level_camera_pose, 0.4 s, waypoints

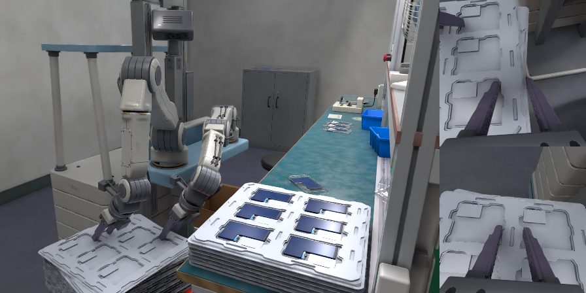R -337 544 912, -52 77 39, 60 0 80, 37. L -140 543 928, -45 83 33, 59 0 81, 48. Camera 1153, 1 28 96, 100 -2 0
R416636478448577539560500580037 L465636482455583533559500581048

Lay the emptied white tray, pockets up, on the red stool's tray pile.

R416636479449577539562500579032 L465625482455583533559500581058
